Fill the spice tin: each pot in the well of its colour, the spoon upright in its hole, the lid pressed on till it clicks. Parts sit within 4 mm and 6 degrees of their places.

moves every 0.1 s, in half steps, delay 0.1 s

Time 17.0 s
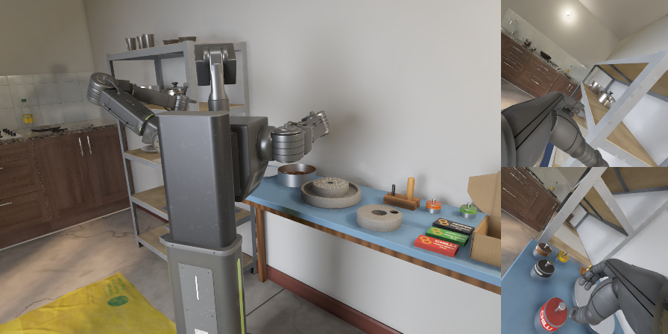C516 R492610646489595531470467589034t513515605i520562605m506563605r492534555l482533550e557549566 L422528645540515590591506459080t513510603i518411604m503411605r489410602l476412586e365508555

R487566502t500504500i500495500m500495500
R491558501t500504500i500495500m500495500
R494544500t500504500i500495500m500495500
R496530499t500505500i500495500m500495500
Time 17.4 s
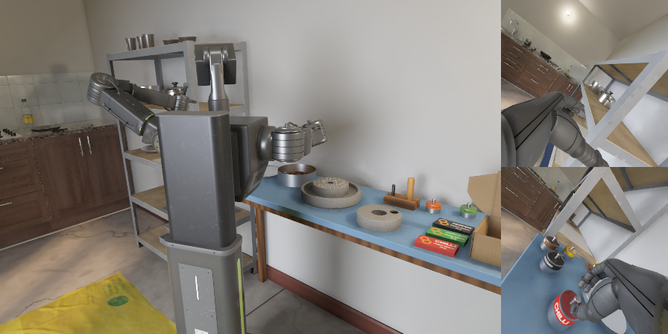C516 R490619647489595531469467589024t513520605i520556605m506557605r492534555l482533550e555558566 L422528645540515590591506459080t513510603i518411604m503411605r489410602l476412586e365508555

Rt500505500i500495500m500495500
Rt500503500i500494500m500495500
Rt499502501i500494500m500495500
Rt499501501i500494500m500499500
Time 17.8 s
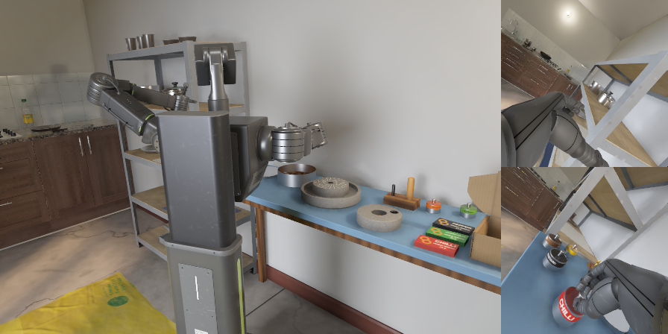C516 R490621647489594531469467589010t513528604i520550606m506552606r492534555l482533550e554560566 L422528644540515590591506459080t513510603i518411604m503411605r489410602l476412586e365508555

Rt499499501i500494500
Rt500499500i499498499m500497499
Rt500504498i499497498m499493497r500500499l500500499
Rt501507498i498496498m499492497r500500497l501500498
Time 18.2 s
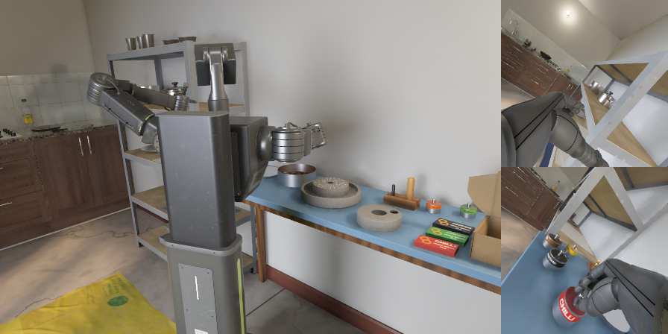C516 R490622647489594531469467589006t513530604i520547606m505551606r492534555l482533550e554560566 L422528645540515590591506459080t513510603i518411604m503411605r489410602l476412586e365508555

Rt501507498i499496498
Ri499495498l501500498
R498502499r500500498l500500498
R499498497r500500498
R507484498500502500500e506480500
R518466495500506500500r500500498l500500498
